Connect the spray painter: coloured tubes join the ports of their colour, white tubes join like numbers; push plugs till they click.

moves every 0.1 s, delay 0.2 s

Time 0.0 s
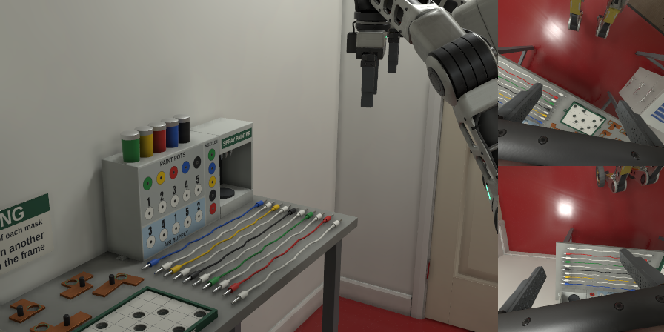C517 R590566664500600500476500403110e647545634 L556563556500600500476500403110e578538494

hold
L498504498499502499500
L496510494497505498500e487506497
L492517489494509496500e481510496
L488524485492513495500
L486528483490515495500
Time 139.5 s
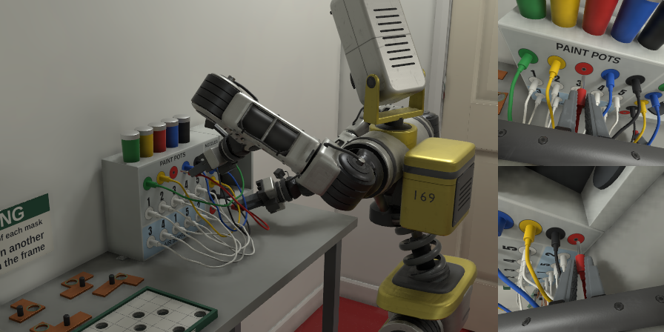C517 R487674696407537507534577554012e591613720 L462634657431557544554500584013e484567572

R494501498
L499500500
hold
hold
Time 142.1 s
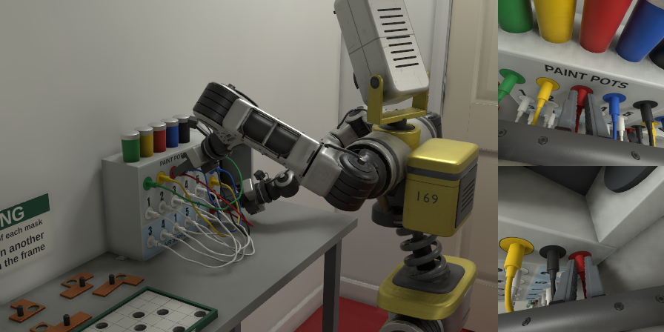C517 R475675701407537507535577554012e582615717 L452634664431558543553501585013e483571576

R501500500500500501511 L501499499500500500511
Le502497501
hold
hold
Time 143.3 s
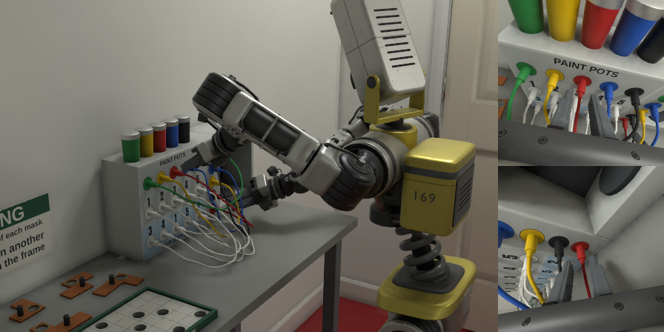C517 R488670699407537507534577554024e594611721 L461627657430557544554501584024e485564570

R537481502500500500520 L521484477500500500518
R540478503e553494499 L520485474
R541477504500500500515 L519485472500500500515e508486476
R538478504 L517487473e508487476
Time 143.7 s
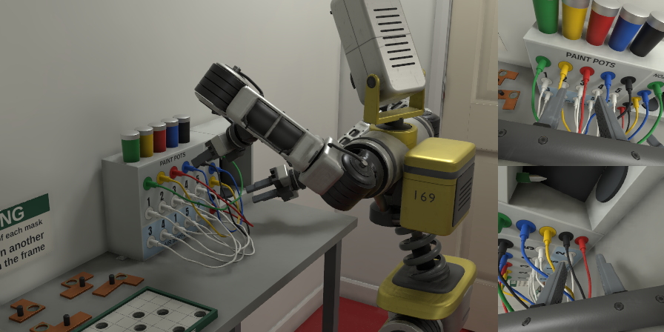C517 R504662700407537507534577554044e612606722 L470621647431557544554501584044e487558562

R532480504e547498488 L514490476
R523486503 L510494483
R514491503 L506496489
R506495502 L502497495
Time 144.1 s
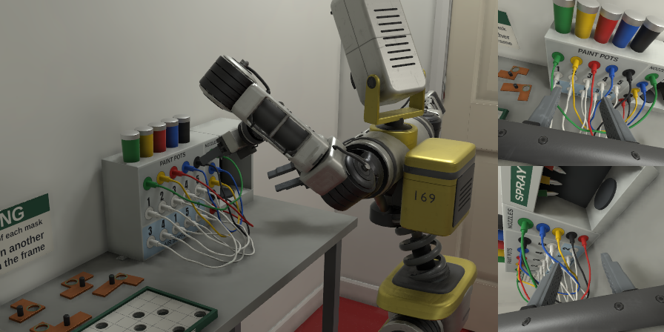C517 R518653702407537507534577554059e632605717 L477616637431557544554501584059e490554552

R502498500
hold
hold
hold
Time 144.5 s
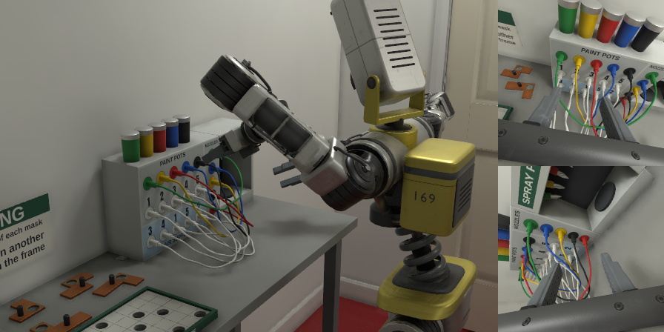C517 R520652702407537507534577554059e635605716 L477616636431557544554501584059e490554551

hold
hold
hold
hold
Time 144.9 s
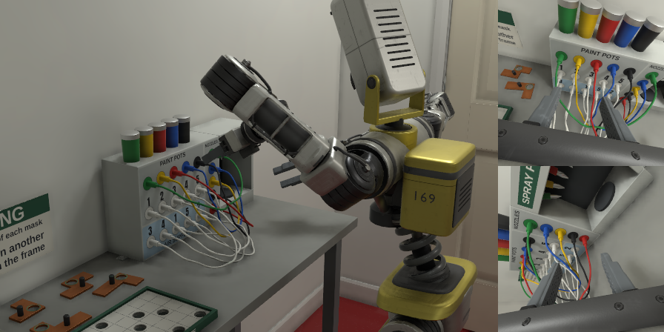C517 R520652702407537507534577554059e635605716 L477616636431557544554501584059e490554551

hold
hold
hold
hold
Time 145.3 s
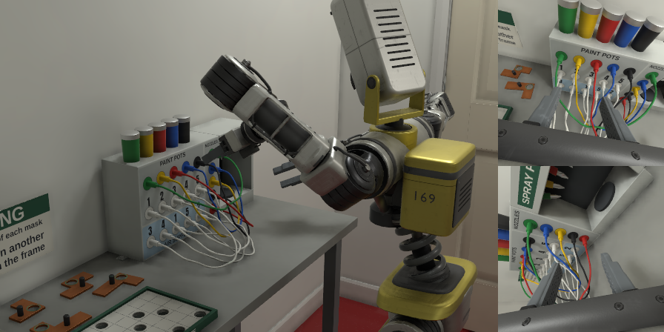C517 R519652702407537507534577554059e635605716 L477616636431557544554501584059e490554551

done
